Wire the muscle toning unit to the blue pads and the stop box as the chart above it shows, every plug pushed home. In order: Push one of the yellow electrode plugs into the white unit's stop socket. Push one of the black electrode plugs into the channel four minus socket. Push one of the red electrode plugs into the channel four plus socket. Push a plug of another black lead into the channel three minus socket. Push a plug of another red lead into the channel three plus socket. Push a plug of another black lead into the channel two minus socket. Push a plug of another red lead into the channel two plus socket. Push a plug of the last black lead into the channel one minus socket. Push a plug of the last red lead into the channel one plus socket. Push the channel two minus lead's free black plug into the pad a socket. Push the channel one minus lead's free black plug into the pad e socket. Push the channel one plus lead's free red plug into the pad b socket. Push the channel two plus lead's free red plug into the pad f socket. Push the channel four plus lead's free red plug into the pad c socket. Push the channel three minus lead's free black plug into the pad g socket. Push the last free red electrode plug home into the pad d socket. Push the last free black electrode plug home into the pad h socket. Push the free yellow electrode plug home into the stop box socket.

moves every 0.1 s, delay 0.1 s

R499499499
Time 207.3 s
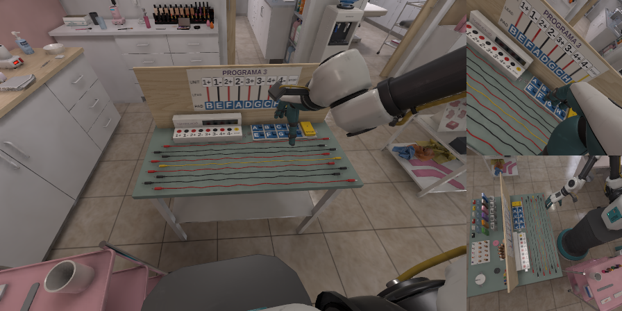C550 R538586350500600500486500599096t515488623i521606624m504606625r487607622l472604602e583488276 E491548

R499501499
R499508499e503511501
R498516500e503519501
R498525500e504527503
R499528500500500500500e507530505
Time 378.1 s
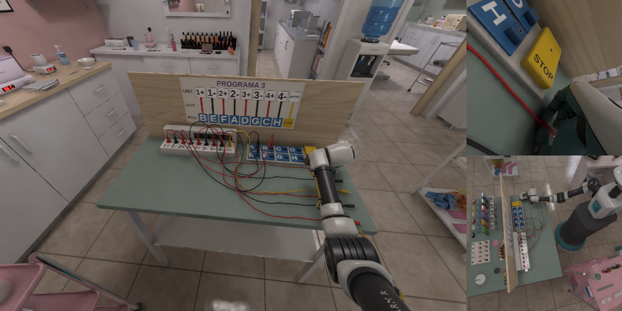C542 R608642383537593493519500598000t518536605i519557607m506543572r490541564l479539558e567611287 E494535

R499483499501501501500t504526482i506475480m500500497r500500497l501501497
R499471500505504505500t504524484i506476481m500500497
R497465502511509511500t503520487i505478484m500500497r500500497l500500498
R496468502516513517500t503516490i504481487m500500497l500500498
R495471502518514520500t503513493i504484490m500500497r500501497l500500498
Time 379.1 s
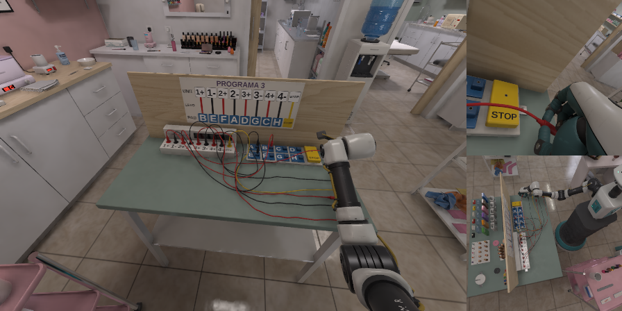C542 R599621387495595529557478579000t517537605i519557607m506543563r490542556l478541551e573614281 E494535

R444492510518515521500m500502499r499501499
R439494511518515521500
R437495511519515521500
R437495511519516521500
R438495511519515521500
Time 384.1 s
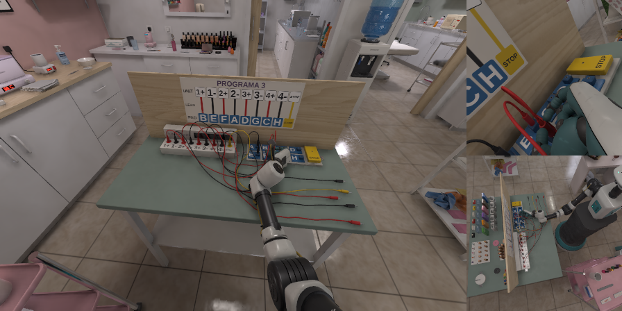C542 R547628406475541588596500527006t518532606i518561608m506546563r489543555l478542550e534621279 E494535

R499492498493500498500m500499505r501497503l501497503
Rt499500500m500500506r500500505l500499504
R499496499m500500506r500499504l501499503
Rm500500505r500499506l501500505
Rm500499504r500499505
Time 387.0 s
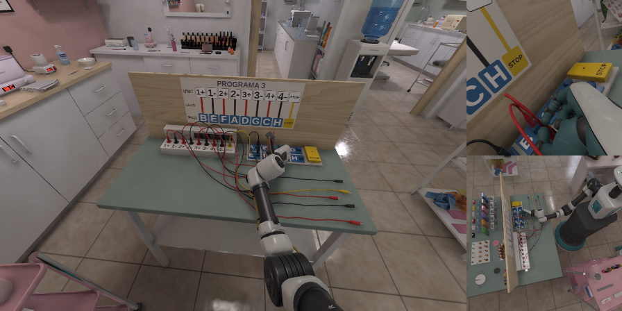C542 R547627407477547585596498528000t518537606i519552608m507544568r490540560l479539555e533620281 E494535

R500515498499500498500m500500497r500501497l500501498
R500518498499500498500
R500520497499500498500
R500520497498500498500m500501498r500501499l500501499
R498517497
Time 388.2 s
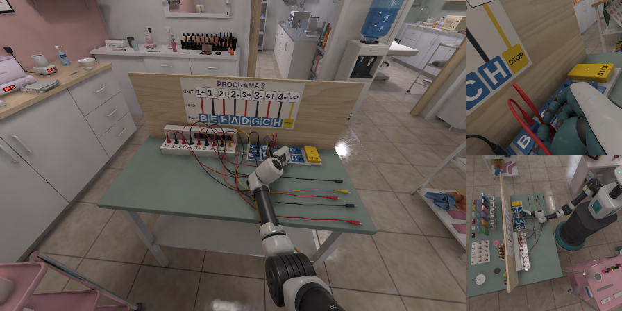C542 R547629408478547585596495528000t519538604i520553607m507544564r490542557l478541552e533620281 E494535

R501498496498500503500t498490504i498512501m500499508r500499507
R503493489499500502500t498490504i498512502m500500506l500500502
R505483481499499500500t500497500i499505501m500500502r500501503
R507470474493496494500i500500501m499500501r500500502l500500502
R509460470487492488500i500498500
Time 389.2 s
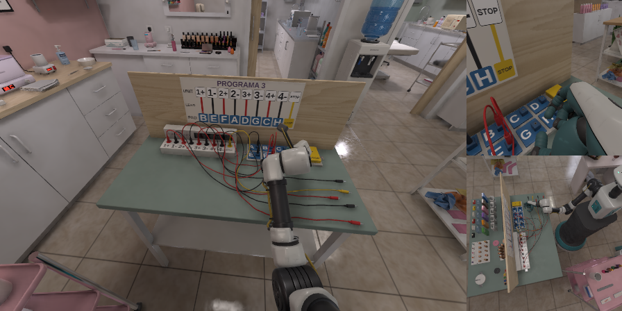C542 R560615381480579558586485549010t518529606i517565608m506543574r490540566l478540559e542626273 E494535

R538507451479486481500
R538507451479487481500
R538508451479487480500
R538509451479487480500
R537509452480487481500
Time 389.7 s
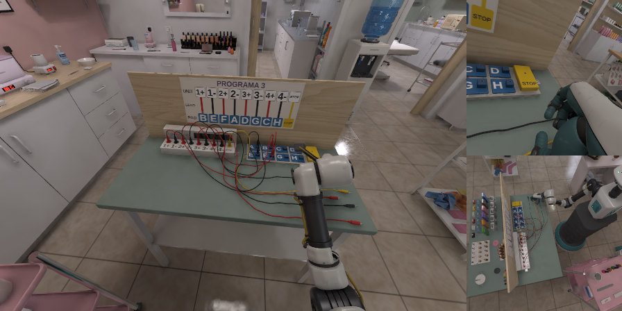C542 R580620355501597523565482574010t518529606i517565608m506543574r490540566l479539560e565628262 E494535

R537509451480487481500
R537509451480487481500
R534512454480487481500
R529516460481488483500
R520517470485491487500
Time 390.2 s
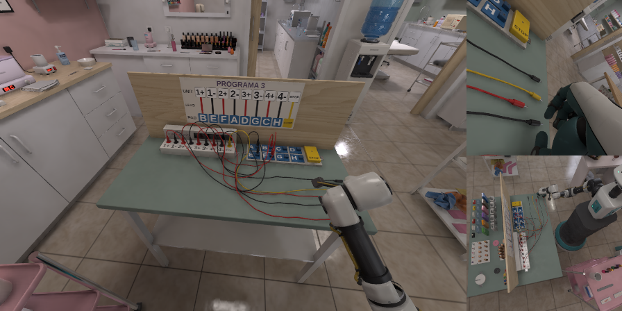C542 R599627331532595493541493591010t518529606i517565608m506543574r490540566l479539560e593620243 E494535

R512514481491495491500
R505508491496497495500
hold
R499499500499500500500
hold
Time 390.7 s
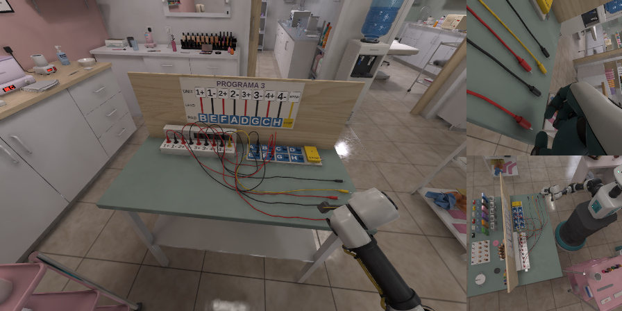C542 R604632323543589485534500594010t518529606i517565608m506543574r490540566l479539560e596618237 E494535

hold
R498504500501503502500
R497510501502505504500
R497516502503507505500
R497517503503507505500
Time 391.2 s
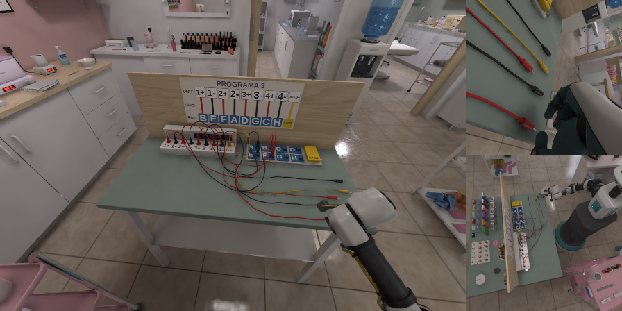C542 R604635324538591484538500592010t518529606i517565608m506543574r490540566l479539560e593621237 E494535

R497516502502505503500
R498512500501503501500
R499510499
R499507499
R499504499
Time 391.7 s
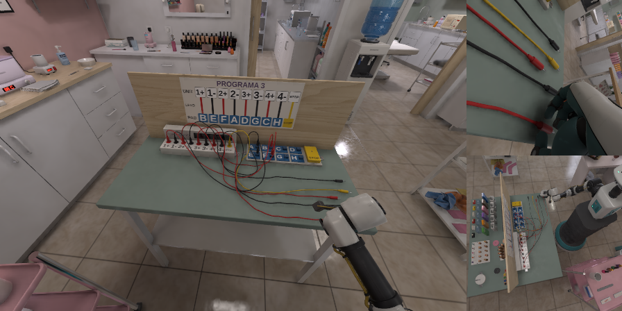C542 R603642324534593483545500590010t518529606i518565608m506543574r490540566l479539560e589624236 E494535

hold
Ri500500501
Rt500500501
hold
Rt500504501i500496501
hold
Rt500504500
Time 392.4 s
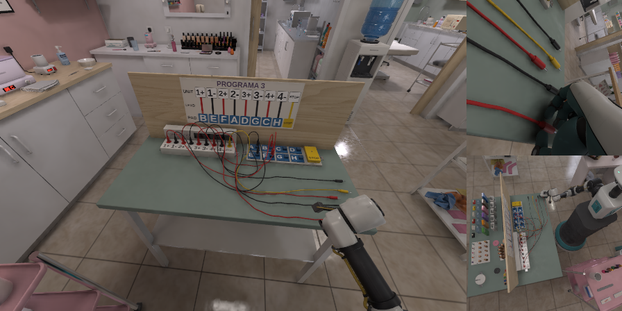C542 R603642325534593484545499590006t517532606i518563607m506543574r490540566l479539560e589624236 E494535

Ri500496501
Ri501496501
Rt500498500i500496501
Rt500496500i500495500
Rt501504498i501495498r500500499
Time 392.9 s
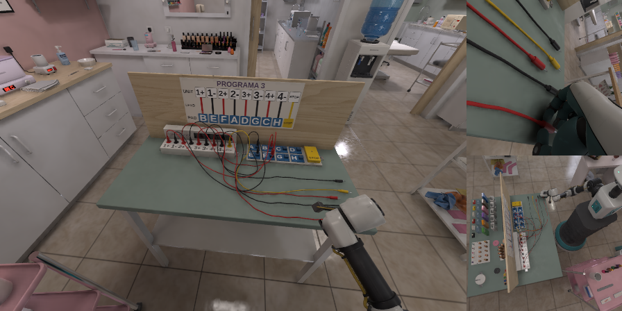C542 R603642325534593484545499590004t517532606i518558607m506543574r490540566l479539560e589624236 E494535

Rt502518491i503486491m500500497r500500497l500500498
Rt504528483i505479484
R499495499t504527481i506476481m500500497r500500497l501500497
R499485500500500501500t504525483i506475481m500500497r500500497
R500473509504502504500t504523485i506476482m500500497r500500497l501501498
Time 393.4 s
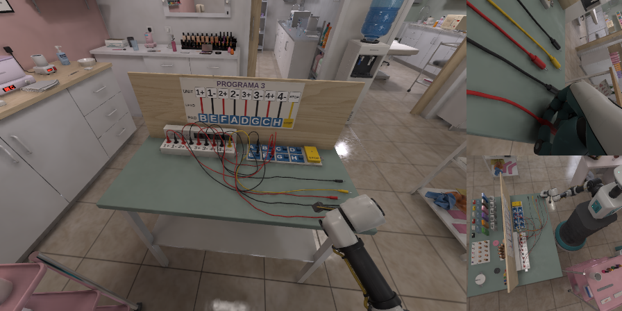C542 R603641325533593484545500590000t517538604i519558606m507543570r490540563l479539556e590623237 E494535

R500467522510504511500t503519488i505478485m500500497r500500497l500500498
R500466534515506518500t502515491i504481488m500500497r500500497l500500498
R500468539517506522500t502511494i503485491m500500497l500500498
R498471542518507523500t503514492i504483488m500500497r500501497l500501498
R495474546518507523500t503517490i504481486m500500497l500501498
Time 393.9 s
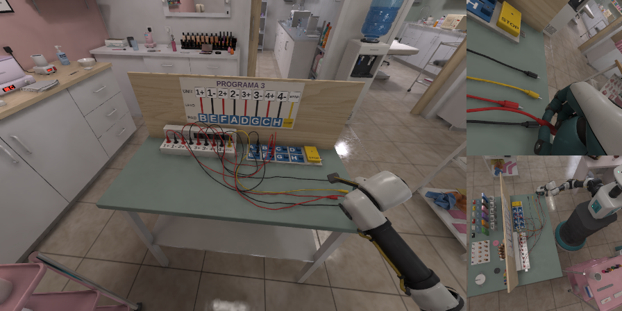C542 R602626342504600505554493584000t517537605i519557607m507543565r490540559l479540553e607607244 E494535

R488479550518506522500t503520487i505479483m500501498l500501498
R480484553517506520500t504523485i506477481r500501499
R473490554516506519500t504525482i506475478m500501499l500501499
R469493554515505517500r499501499
R469495554514505516500r499501499
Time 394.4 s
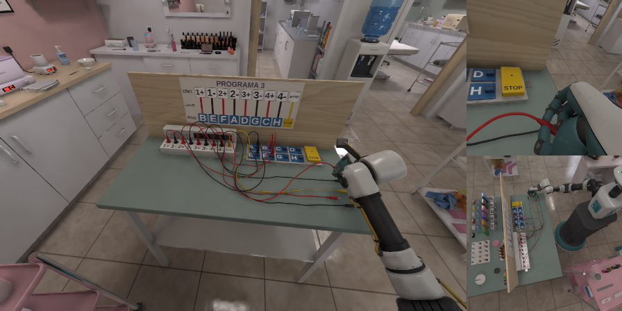C542 R592619369472590534565492575000t517538604i519557607m507545563r490541557l478542551e590616262 E494535

R468496554514505516500t504524483r500502499
R468496554514505516500
R467496554514505516500
R467496554514505516500
R467497554514506516500
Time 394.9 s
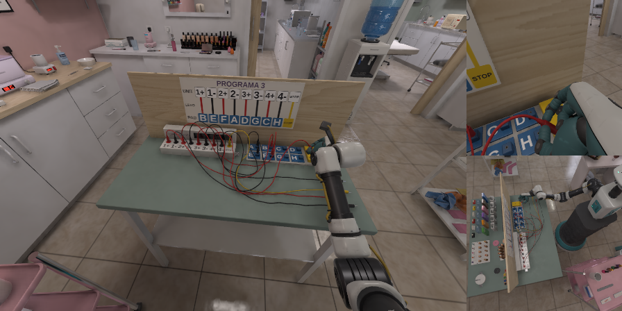C542 R576617398453569555573495568000t517538604i519557607m507545563r490543556l478542551e568617280 E494535

R468504551514506516500
R470517544513505515500
R475525532510504512500
R481524520507503508500
R488515510505502504500
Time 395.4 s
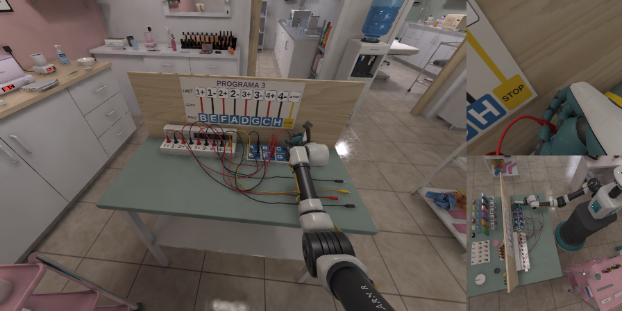C542 R564624419444544570579501562000t517538604i519557607m507545563r490543556l478542551e554611291 E494535

R494506503t505522485i506475479
Rt504519489i505478483m500501499r499501499l500501499
R499499498t503515492i504481486m500501498r499501498l500501498
Rt502511495i503485489
Rt502509496i503487490l501500500
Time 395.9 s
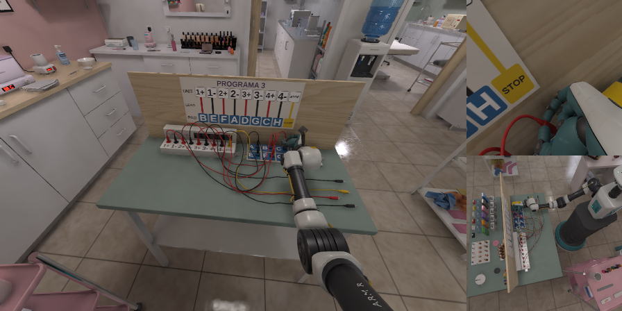C542 R562626420444542572579500561000t517537605i519557607m507546561r490544554l478543549e552610291 E494535

Rm500500501r500500501
R499498499
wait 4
Ri503487491l500499501
hold
hold
R498501502501500500500
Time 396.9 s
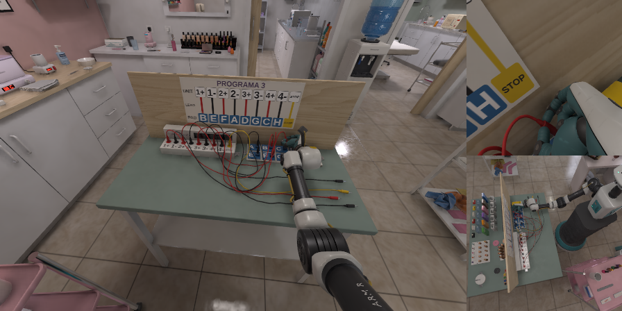C542 R562626420444542572579500561000t517536605i519557607m507546562r490544555l478542551e552610291 E494535

R496504505501500501500
R496504504
R497502501501500500500
R499501498
R499500497
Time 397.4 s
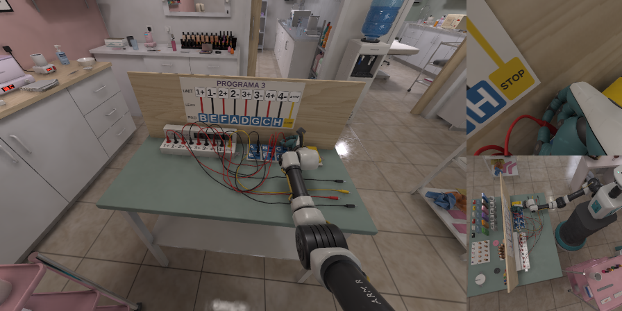C542 R561628422444541572579500561000t517536605i519557607m507546562r490544555l478542551e551609293 E494535

R500500496
R500501496
R501501496t502514494i503485489m500499501
R502502495t503517491i504482486
R504503493t503519489i505480484
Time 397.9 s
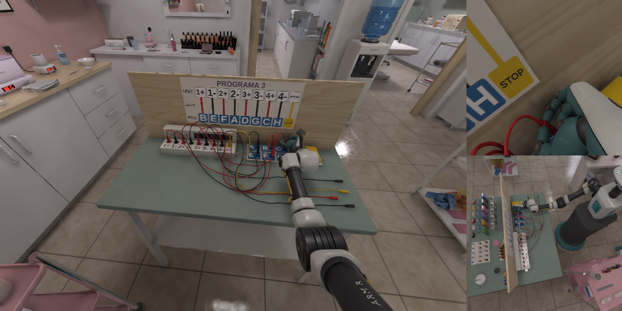C542 R562628421444540572579500561000t517536605i519557607m507545562r490544555l478542551e552610292 E494535

R506504491t504522487i505478481
R504503494
R502505496
R501504497t503524485i506476478
Rt504525484i507475477
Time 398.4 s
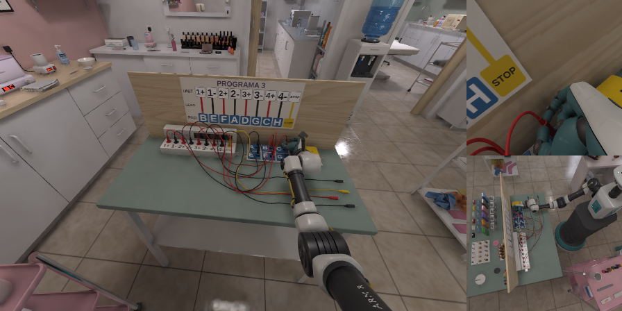C542 R563630419444540572579500561000t518537605i519557607m507545563r490544555l478542551e553611290 E494535

hold
hold
hold
hold
hold
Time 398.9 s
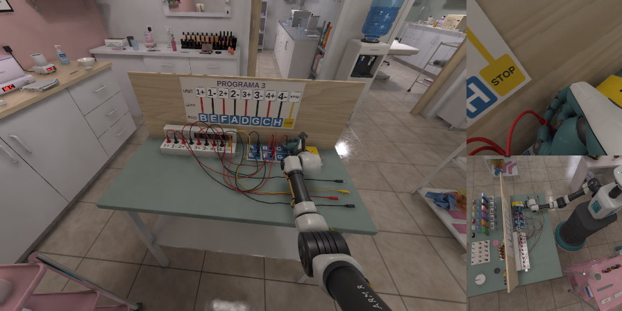C542 R563630419444541572579499561000t518537605i519557607m507545563r490544555l478542551e553611290 E494535

R500501497t502517491i505481486
R500499498t500504498i501495497
R500498498t500498500i500501500
R499496499t500496501i499503500
R499493499498500498500
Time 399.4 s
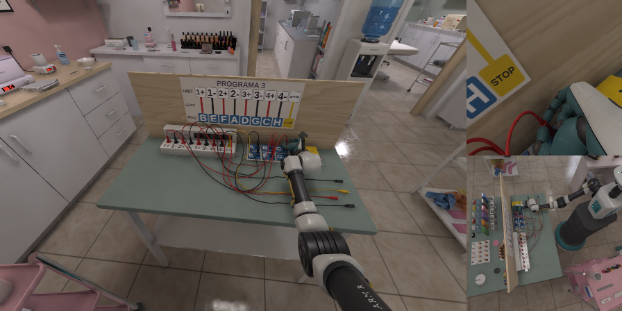C542 R563630419444541572579500561001t518535606i518558607m507545563r490544555l478542551e553612290 E494535

R499489499496500497500i500502500
R500487498496500496500t500500499i500502500m500500501r500499501l500500501
R500489497496500497500m500499505r500499502
R500493497t500499500m500500506r500499505l501498505
Ri500501500m500500506r500499504l501499503
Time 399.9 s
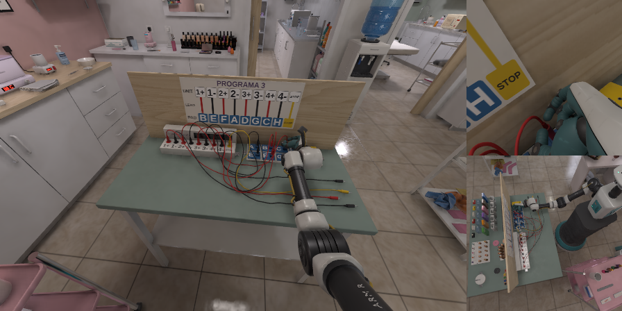C542 R563626418446548569579500561005t518533605i518562607m507544566r490543557l478542552e553611291 E494535

Rm500500506r500497505l501498505
Rm500499505r500498504l501499504
Rl501499504
Rt499505500i500495500r500500503
hold
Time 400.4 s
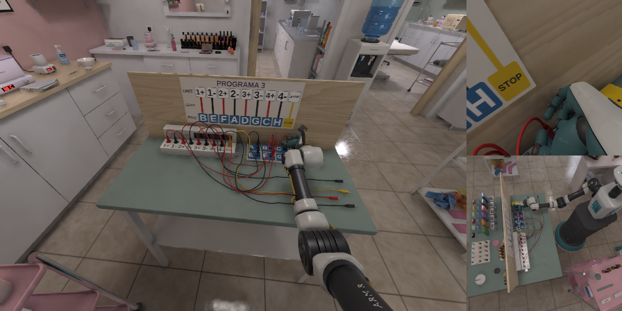C542 R564626418446548569579500561006t518532606i518562608m507543574r490540564l479539559e553611291 E494535

Rl500500501
Ri500495500r500500501
hold
Rt500496500i500495500
Rt500498500i500499499
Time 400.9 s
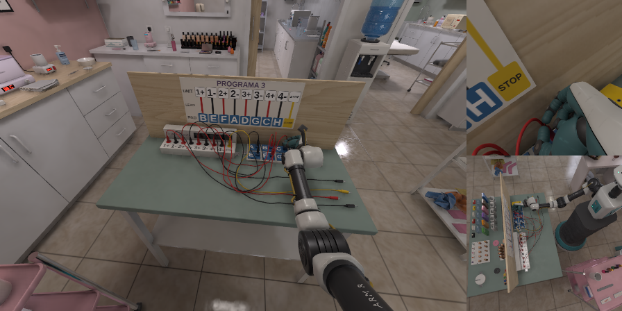C542 R564626418446548569579500561000t517537606i519555608m507543574r490540566l479539560e553611291 E494535

Rt501506497i501494496m500500499r500500499l500500498
Rt502514493i503489492m500500497r500500497l501500497
Rt503517490i504485489
R499500499500500499500m500500497r500500497l501501497
R499503499t503518489i504484489m500500497r500500497
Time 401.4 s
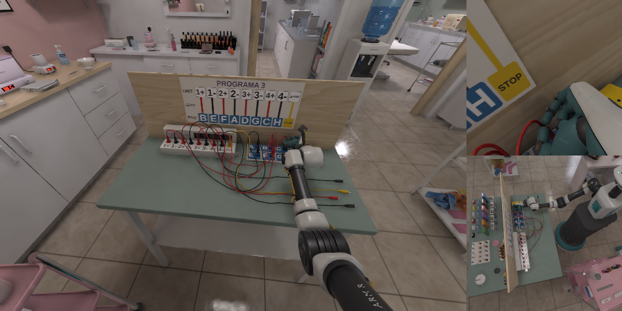C542 R564626418446548569579500561000t517536606i519554607m507543571r490540563l479539557e553611291 E494535

R499507499501500498500m500500497r500500497l500500498
R499510499501500498500m500500497r500500497l500500498
R499513498501500498500i504484489m500500497l500500498
R498516498m500500497r500501497l500501498
R498518498500500499500
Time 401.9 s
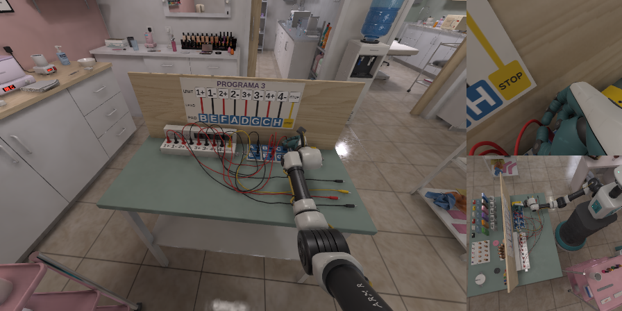C542 R564628419448548571579496561000t519538604i519553607m507543566r490540559l479540553e552611292 E494535

R499515498500500498500t501515492m500501498l500501498
R499517497r500501499
hold
hold
R499512498496500501500t500515493i503485491m500501499r499501499l500501500
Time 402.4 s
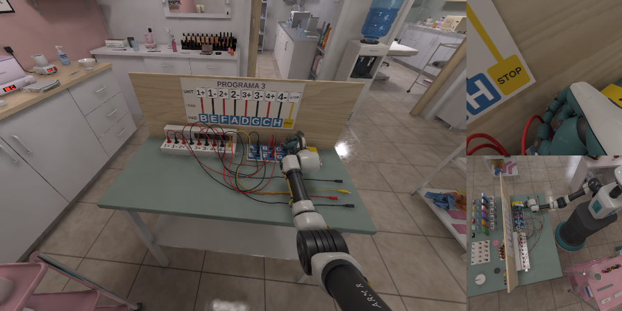C542 R564629420449547572579493561000t520539603i519553606m507544564r490541557l478541551e552611292 E494535

R499507498495500502500t499509496i502490494m500500502r500500501l500500501
R500503498496500503500t498499501i500502499m499500506r500501504l501499505
R502497497496500503500t497491504i498510501m499498508r500499505l500498504
R507492490497499502500t498490504i498512501m500499508l501498506
R513484483499497498500t498490504i498510502r500498504
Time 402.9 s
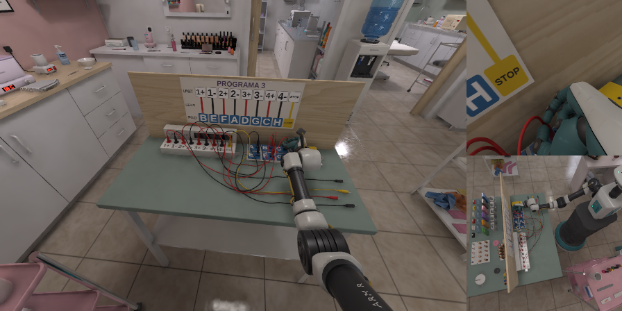C542 R564628418447549569579499561003t518534606i518559607m506543570r490541561l478540555e554611290 E494535

R516471478500491490500t499497500i499504501l501500503
R517461477499485483500t500500499i500500501r500499503
R518464477498481478500i500499500r500500502l500500501
R520476477498480476500t500501499
R521491476498479475500
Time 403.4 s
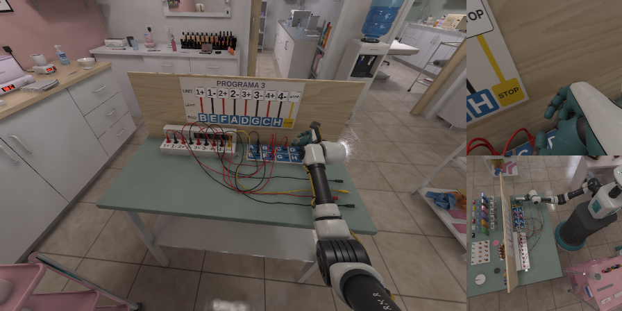C542 R573616408447564556562484577011t517528607i517565608m507543574r490540565l479539559e568613285 E494535

R522500476499479475500
R522504476499479476500
R522505476498479476500
R521506476498479475500
R521506477499479475500
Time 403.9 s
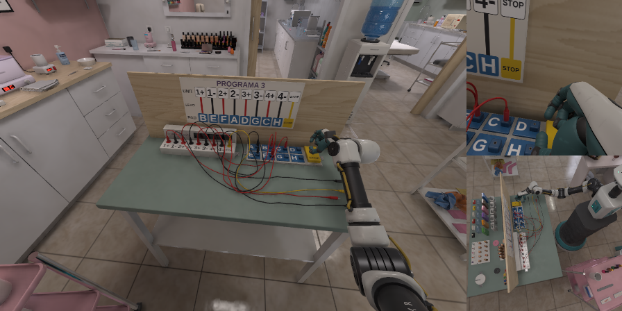C542 R585618395463585537520468593010t517529606i517565608m507543574r490540566l479539560e583609279 E494535

R521507476498479476500
R522507475498479476500
R521506475498479475500
R521507475499479475500
R520507475499479475500
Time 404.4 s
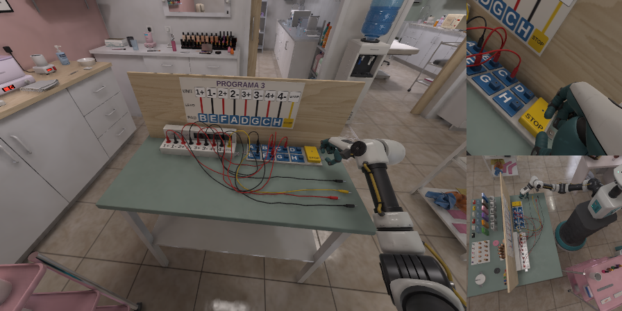C542 R597622383491596525472473592010t517529606i517565608m507543574r490540566l479539560e594605273 E494535

R520508475498480476500
R520511475498480476500
R520515476498482478500
R516515480499485483500
R511513485499490489500
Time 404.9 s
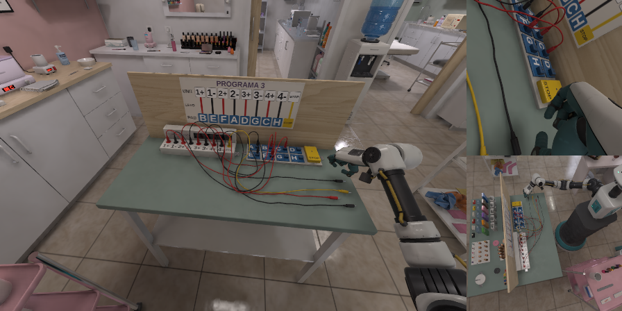C542 R608629371522594525436495577010t517529606i517565608m507543574r490540566l479539560e601604265 E494535

R505507492500495494500
hold
hold
R499497499
hold
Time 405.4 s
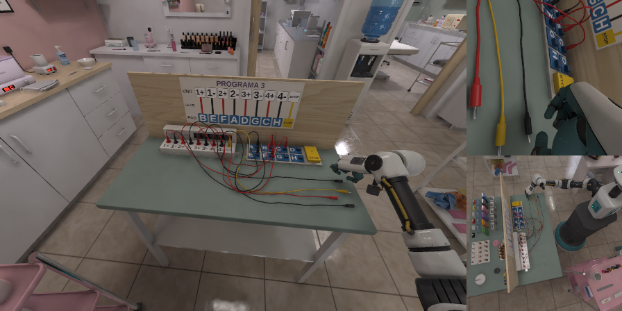C542 R611632368527593526431500572010t517529606i517565608m507543574r490540566l479539560e602604263 E494535

R499498499500502500500
R499499500500505500500
R498500501500509500500
R498501502500513500500
R497502502500516500500
R497502502500517500500
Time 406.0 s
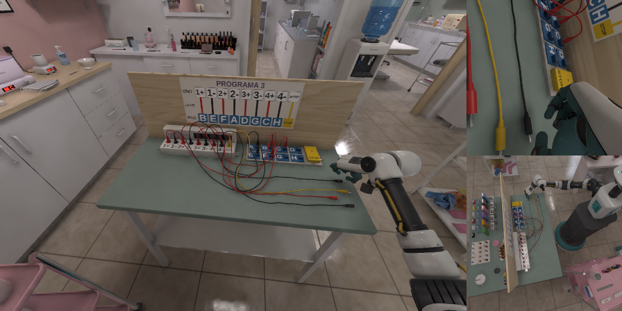C542 R611633369530593522442500581010t517529606i517565608m507543574r490540566l479539560e598607264 E494535

R497502502500518500500
R498502503500518500500
R498506502500515500500
R498512501500510499500
R499515500500505499500
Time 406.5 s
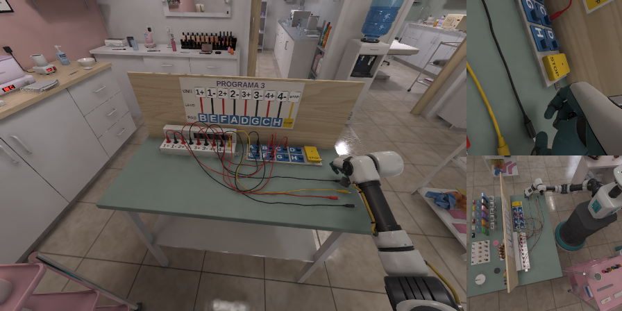C542 R610636370535593512467500594010t517529606i517565608m507543574r490540566l479539560e590613267 E494535

R500514499
R499510499
R499508499
R499505499
R499502499
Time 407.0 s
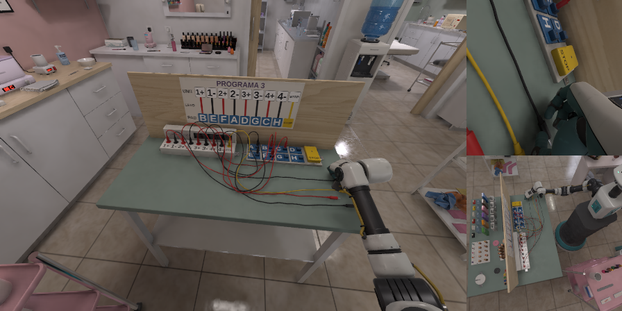C542 R610642370536593511470500595010t517529606i518565608m507543574r490540566l479539560e588615266 E494535

hold
hold
Rt500504500i500496501
hold
Rt500504500i500496500
Ri500495500
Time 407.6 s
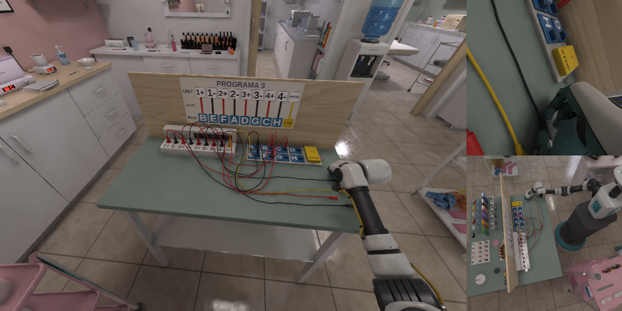C542 R610642371536593512470500595005t517532606i518562607m507543574r490540566l479539560e588615267 E494535

Rt500502500
Rt500498500i500496501
Rt502508495i502492495m500500499r500501499l500500499
Rt503520488i504483488m500500497r500500497l501500497
Rt504528480i505478482
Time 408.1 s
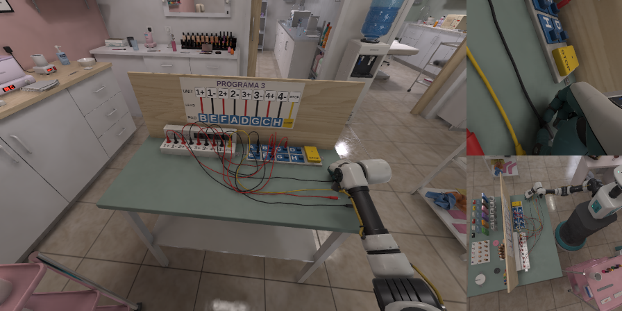C542 R610643370536593511470500595001t518534605i519557606m507543573r490540565l479539559e588615266 E494535

Rt504526482i505478484m500500497r500500497l501501497
R500493499t504526483i506476483m500500497r500500497l501500497
R500482499500501501500t504524484m500500497r500500497l500500498
R500471502503505506500t504523484i506476483m500500497r500500497l500500498
R498468504507511513500t503519487i505479485m500500497r500501497l500500498
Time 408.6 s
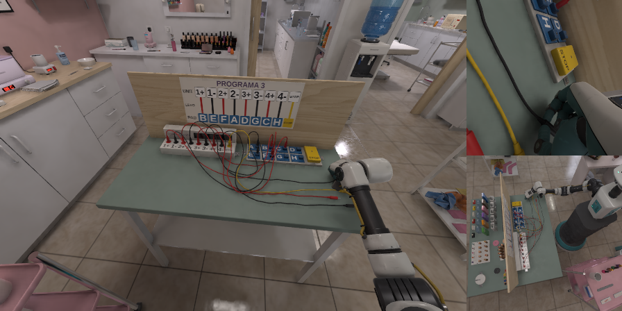C542 R610639370534593511471499596000t518538605i519557607m507543568r490540560l479539555e590613267 E494535

R497471506510516519500t503516490i504483488m500500497l500501498
R498474507512519522500t502512493i503486491m500500497r500501497l500501498
R497476508512520523500t501510495i502488493m500500497l500501498
R495478508512519523500m500501498r499501498
R490480509512519522500
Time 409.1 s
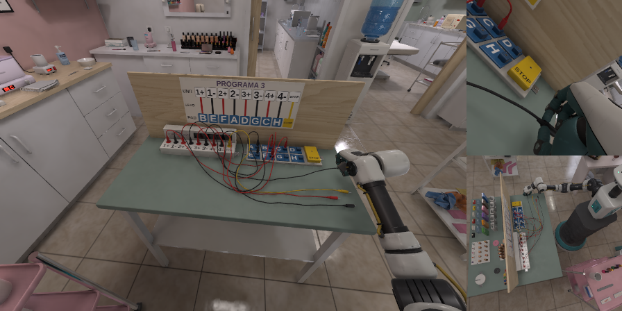C542 R608626375506597523505477597000t517537605i524556607m507544563r491541556l479540551e596610264 E494535

R484483511512519522500t504513494i496488493m500501499r499502500l500501500
R476487513512520523500
R468490515512520523500
R462492516512519523500t506515492i503485490
R458494517512519523500t505514493i503486491
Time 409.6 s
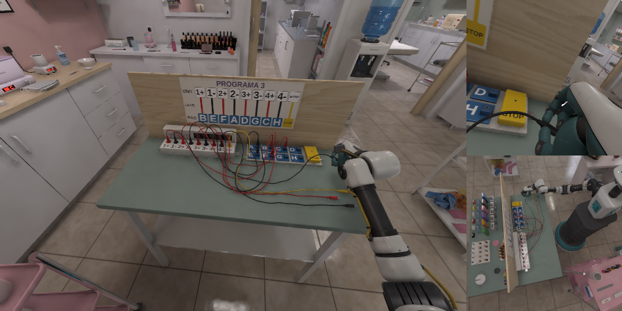C542 R596619383481587545547468582000t516537606i518557608m507545562r490543556l478541551e585617266 E494535

R457495517513520523500
R457495517513520523500
R457496517512520522500
R457495517512519522500
R460502520512519522500
